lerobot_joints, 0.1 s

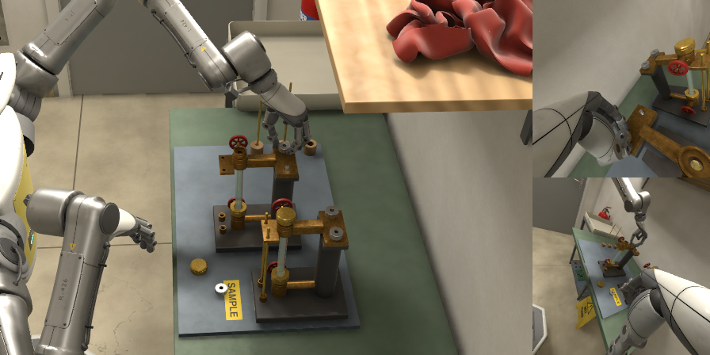R joints 43 89 15 131 -63 93 -153, 313 -260 298, 0 0 -100, 79 61 0, 104, tips 9 -10 133, 25 112 135, 7 113 135, -11 113 131. L joints 127 54 -113 105 99 -40 46, 685 73 252, 0 1 -100, -88 48 0, 19, tips 16 -32 134, 26 -67 136, 6 -67 135, -11 -46 60. Torso joints 627. Base. Camera 386 -1307 1472, 14 72 -68, 99 -14 5
{"right_j1.pos": 43.4, "right_j2.pos": 89.0, "right_j3.pos": 14.8, "right_j4.pos": 131.4, "right_j5.pos": -63.1, "right_j6.pos": 93.0, "right_j7.pos": -152.8, "right_grip.pos": 100, "right_thumb_x.pos": 8.8, "right_thumb_y.pos": -10.0, "right_thumb_z.pos": 133.1, "right_index_x.pos": 24.9, "right_index_y.pos": 112.3, "right_index_z.pos": 134.9, "right_middle_x.pos": 6.5, "right_middle_y.pos": 112.7, "right_middle_z.pos": 135.3, "right_ring_x.pos": -11.4, "right_ring_y.pos": 113.1, "right_ring_z.pos": 131.3, "left_j1.pos": 127.3, "left_j2.pos": 54.4, "left_j3.pos": -113.0, "left_j4.pos": 105.1, "left_j5.pos": 99.2, "left_j6.pos": -39.9, "left_j7.pos": 46.4, "left_grip.pos": 18, "left_thumb_x.pos": 15.5, "left_thumb_y.pos": -31.8, "left_thumb_z.pos": 133.7, "left_index_x.pos": 25.8, "left_index_y.pos": -66.7, "left_index_z.pos": 135.6, "left_middle_x.pos": 6.4, "left_middle_y.pos": -67.3, "left_middle_z.pos": 134.7, "left_ring_x.pos": -10.7, "left_ring_y.pos": -46.0, "left_ring_z.pos": 60.4, "t1.pos": 627.4, "forward.pos": 0.0, "left.pos": 0.0, "turn_left.pos": 0.0}

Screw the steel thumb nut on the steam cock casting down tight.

{"right_j1.pos": 43.4, "right_j2.pos": 89.0, "right_j3.pos": 14.7, "right_j4.pos": 131.4, "right_j5.pos": -63.1, "right_j6.pos": 93.0, "right_j7.pos": -152.9, "right_grip.pos": 100, "right_thumb_x.pos": 8.8, "right_thumb_y.pos": -9.9, "right_thumb_z.pos": 133.1, "right_index_x.pos": 24.9, "right_index_y.pos": 112.2, "right_index_z.pos": 134.9, "right_middle_x.pos": 6.5, "right_middle_y.pos": 112.7, "right_middle_z.pos": 135.4, "right_ring_x.pos": -11.4, "right_ring_y.pos": 113.1, "right_ring_z.pos": 131.4, "left_j1.pos": 116.7, "left_j2.pos": 56.7, "left_j3.pos": -97.6, "left_j4.pos": 97.0, "left_j5.pos": 116.7, "left_j6.pos": -45.7, "left_j7.pos": 6.4, "left_grip.pos": 4, "left_thumb_x.pos": 15.5, "left_thumb_y.pos": -43.8, "left_thumb_z.pos": 130.7, "left_index_x.pos": 24.4, "left_index_y.pos": -58.5, "left_index_z.pos": 133.2, "left_middle_x.pos": 6.2, "left_middle_y.pos": -62.1, "left_middle_z.pos": 133.3, "left_ring_x.pos": -10.7, "left_ring_y.pos": -45.5, "left_ring_z.pos": 60.5, "t1.pos": 627.4, "forward.pos": -0.1, "left.pos": 0.0, "turn_left.pos": 0.0}
